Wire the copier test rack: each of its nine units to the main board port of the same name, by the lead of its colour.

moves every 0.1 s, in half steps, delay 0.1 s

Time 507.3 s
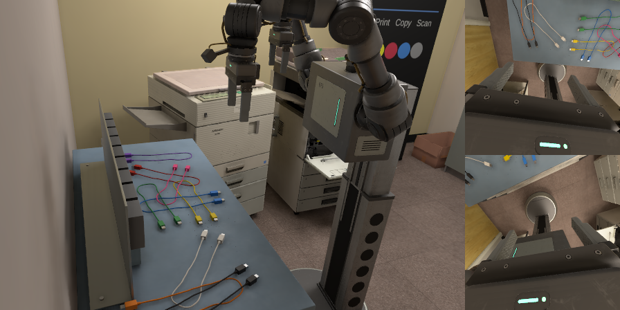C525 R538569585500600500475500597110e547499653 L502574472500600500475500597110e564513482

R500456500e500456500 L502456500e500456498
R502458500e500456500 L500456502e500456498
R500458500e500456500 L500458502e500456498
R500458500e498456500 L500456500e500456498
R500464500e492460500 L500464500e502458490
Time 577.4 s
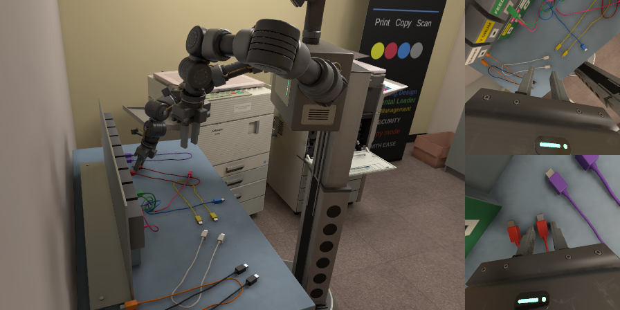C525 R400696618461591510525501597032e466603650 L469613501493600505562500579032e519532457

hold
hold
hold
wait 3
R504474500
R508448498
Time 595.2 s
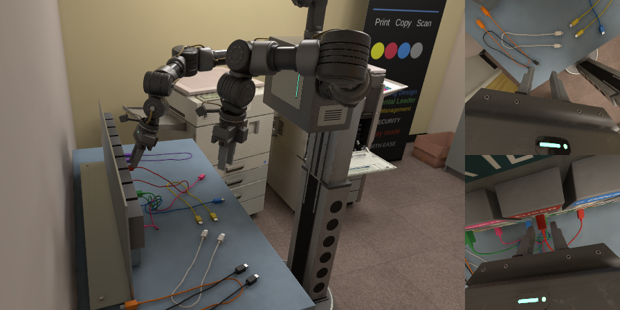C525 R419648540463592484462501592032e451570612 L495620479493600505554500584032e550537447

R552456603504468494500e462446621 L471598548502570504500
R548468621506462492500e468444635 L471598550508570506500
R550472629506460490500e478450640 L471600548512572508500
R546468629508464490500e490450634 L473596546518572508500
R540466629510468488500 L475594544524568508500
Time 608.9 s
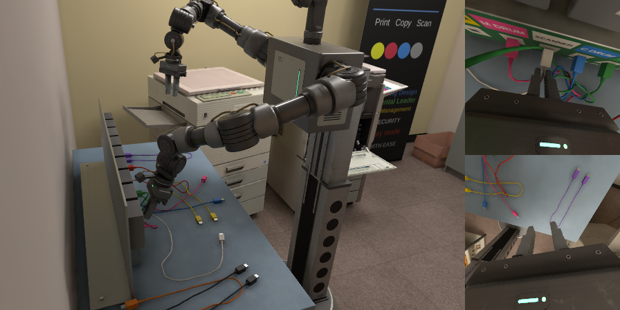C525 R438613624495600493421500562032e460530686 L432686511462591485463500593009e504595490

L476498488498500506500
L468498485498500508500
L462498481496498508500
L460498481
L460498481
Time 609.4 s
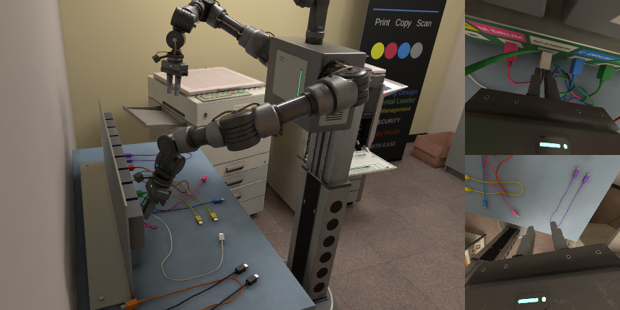C525 R439612625494600493421500562032e460530686 L431686511461591485464500593009e504595492

R488506496
L462500481
L472500484498500508500
L486500490500500506500e500490490
L498502496500500502500e504490486
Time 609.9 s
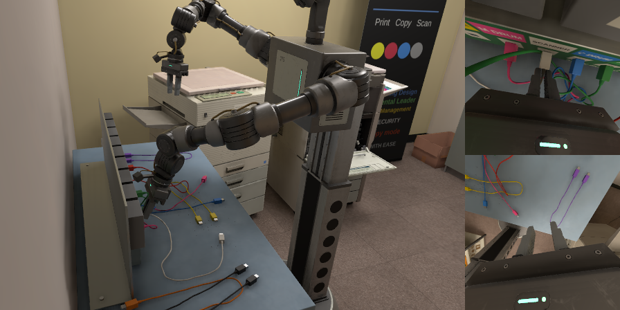C525 R439612625494600493421500562032e460530686 L431685511462591484463501593009e503595492

R492504496 L510502500500498500500
L512502500500500500500
hold
hold
hold
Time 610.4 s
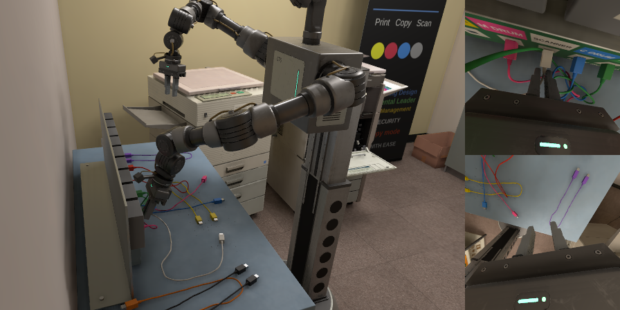C525 R437613624495600493422500562032e460531686 L432686511463592485463500593010e504594490

hold
hold
R500500498 L500500498500498500517
hold
hold
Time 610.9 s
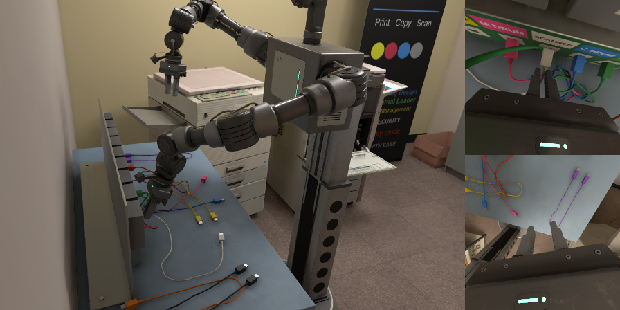C525 R438613624495600493421500562032e460531686 L433686511463592485463500593010e504594490

L502500500
hold
hold
hold
R500500502 L498500502
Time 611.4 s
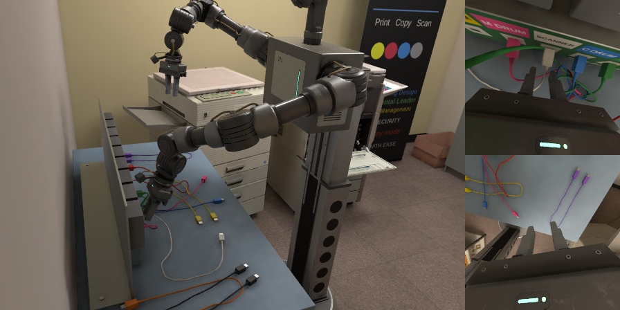C525 R438613624495600493421500562032e460531686 L433686511463591485462500593027e504594489

L494498500
L486498496
L480496490
L476496490
L476496490
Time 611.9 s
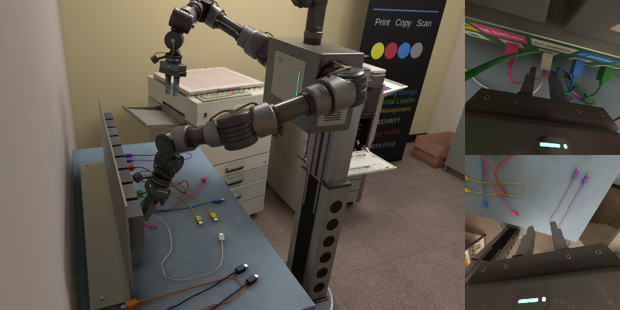C525 R438613624495600493421500562032e460531686 L430685510463592485463500593027e503594492

L476496492
L482496492
hold
R500500498
L498498496500502498500
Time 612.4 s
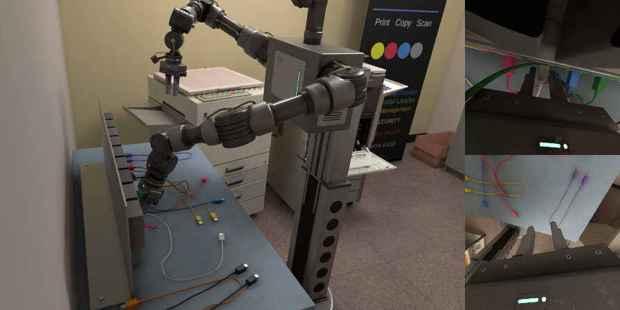C525 R438613625495600493421500562032e460531686 L426685509462591485462500593027e502594494

hold
R500500500 L498498498
L498498498500502498473
hold
hold
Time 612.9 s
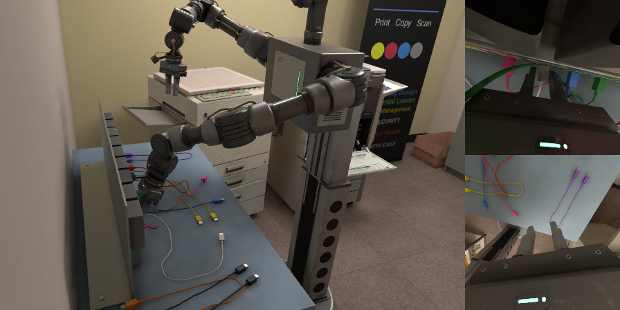C525 R438613624495600493421500562032e460531686 L426685509461591485462500593018e502594494

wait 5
L496498496
L488498492498502500500
L480498490498502502500
L472498486498502504500
L468498485496500506500
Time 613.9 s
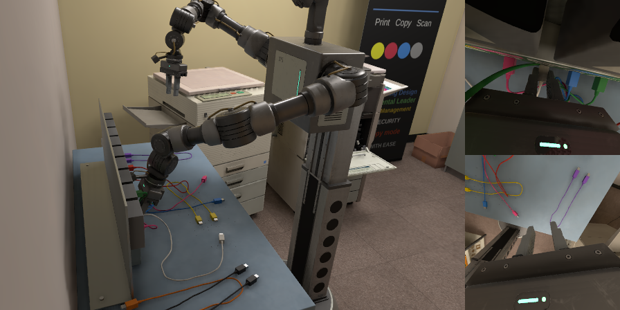C525 R439612625494600493421500562032e460531686 L426685509461591484463500593017e502595495

L468498485
L476496488498500502500
R490504498 L484498492500500500500
L492498496502500498500
L500498498502500496500
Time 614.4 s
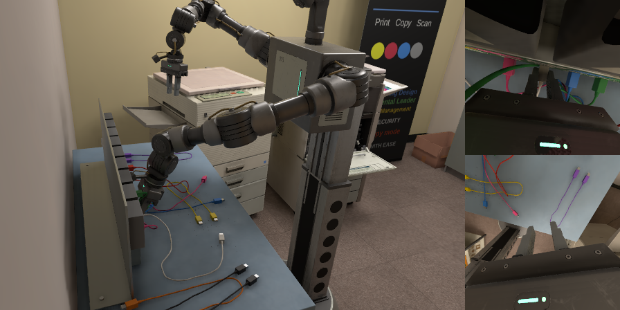C525 R438612625494600493421500562032e460531686 L425685509460590484463500593017e502595495

L504498500502502494500
R498500498 L506498500
hold
R502500498
hold
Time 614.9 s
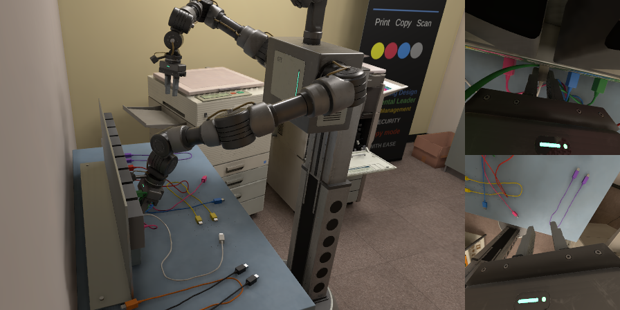C525 R437613624495600493422500562032e460531686 L425685509461591484462500593017e502595494

L504498500500502494515
hold
hold
hold
L502496500
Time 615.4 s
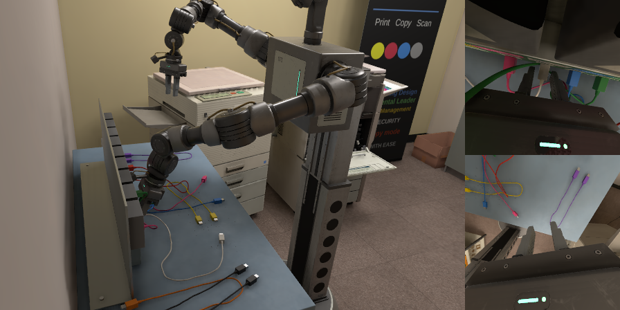C525 R438613624495600493421500562032e460531686 L426685509462591484463500593032e502595494

L510480504e502476486
L524460508
L542436507502508496500
L556422507504520492500
L568418499504538486500
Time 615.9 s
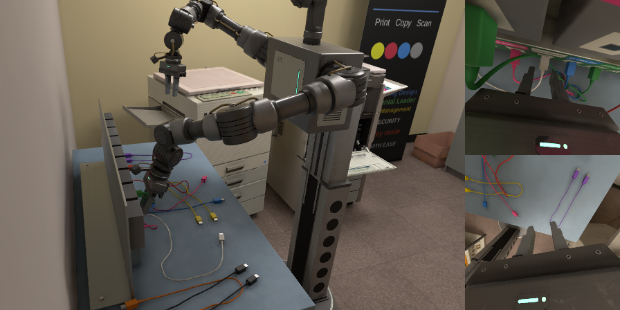C525 R438613624495600493421500562032e460531686 L433674510463592488468500595032e504587485

L578422491504552480500
L580428485502562476500e535430433
L580432483500564474500e531430447
L582440483498566476500e531436455
L584452483498566480500e535452455
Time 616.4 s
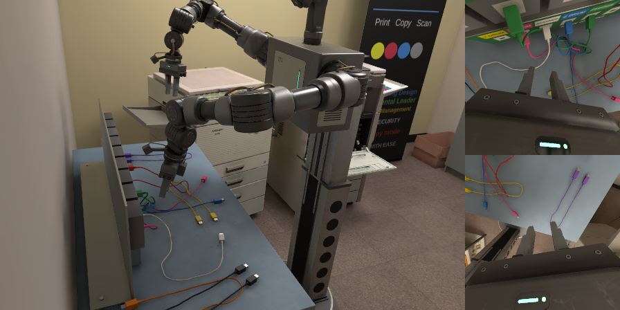C525 R438613624495600493421500562032e460531686 L450658507477597502512501599032e511573472

L584466483498570488500e543462451
L586486481498570494500e549476447
L586510481500570500500
L584526481504568504500
L584550481510568506500
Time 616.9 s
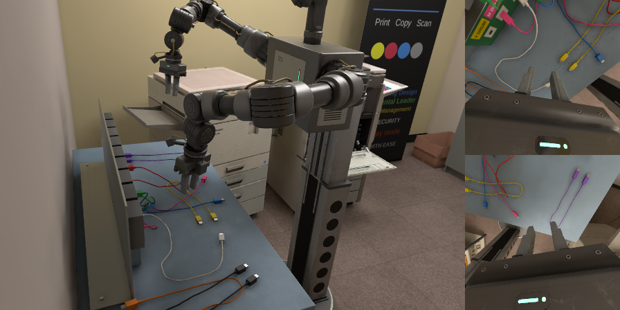C525 R438613624495600493421500562032e460530686 L473655503486598512570501572032e525567456

L580560481516566510500
L580572483520566510500
L580576483522564510500
L572582485520560508500e556546473
L560582487518550506500e538542485
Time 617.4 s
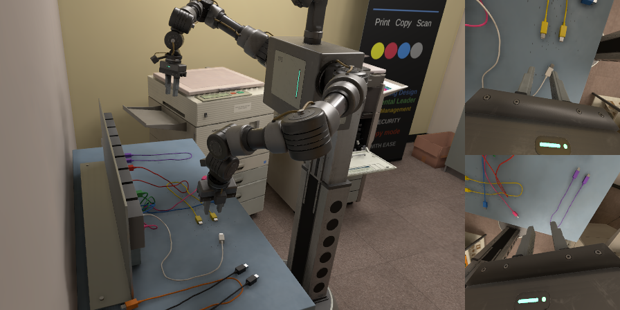C525 R438613624495600493421500562032e460531686 L492673498492594534597500525032e544579444

L536570493512532504500e516540498
L518556496506516502500e502532504
L504532498e494520506
hold
L500500502
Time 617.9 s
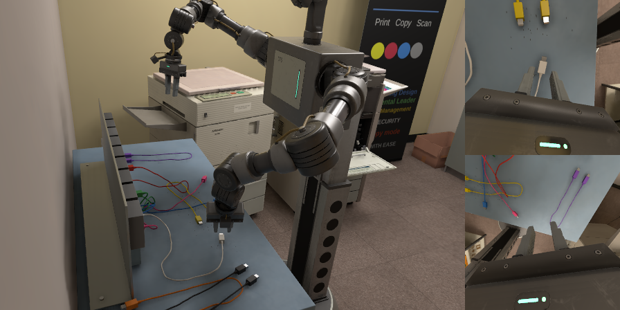C525 R438613624495600493421500562032e460531686 L497685497496591540600500509032e545586445

hold
hold
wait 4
L498498500
hold
hold
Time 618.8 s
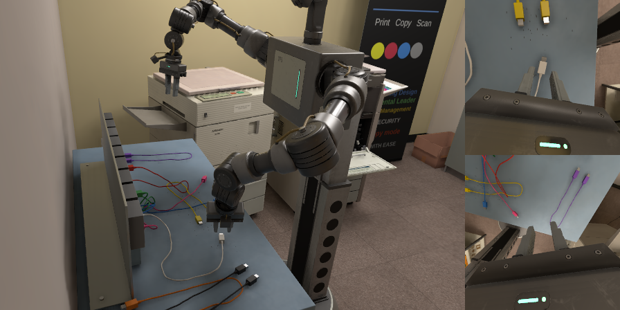C525 R438613624495600493421500562032e460531686 L497684497496591540600501510032e545586445

hold
L500518508
L500534514500500498500
L500546516
L498544510
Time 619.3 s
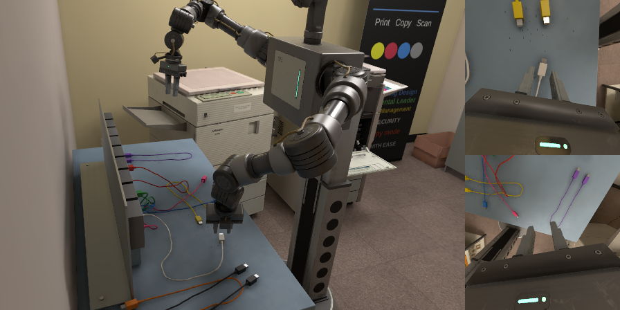C525 R438613624495600493421500562032e460531686 L497689499496592540600500510032e543589447

L498540506
L500532502
L500518500
hold
L500500500
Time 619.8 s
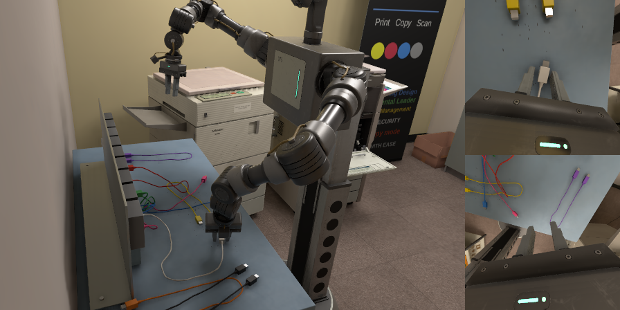C525 R438613624495600493421500562032e460531686 L497697500496592540600500510032e542594449

L500500500500502500468
hold
hold
hold
hold
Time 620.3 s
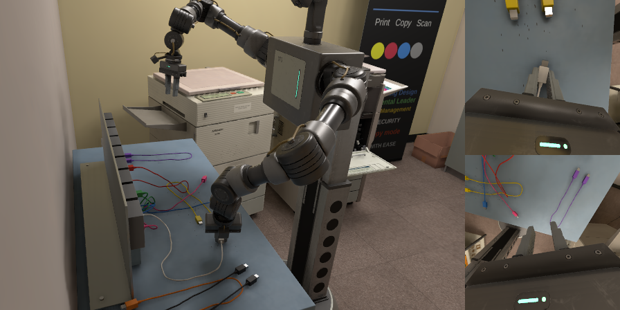C525 R438613624495600493421500562032e460531686 L497697500497592540600500509017e542594449

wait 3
L500474498
L500446494498498500500
L496414488496492500500e514442478
L494400480494484498500e520432476
L482392470488468498500e516428480
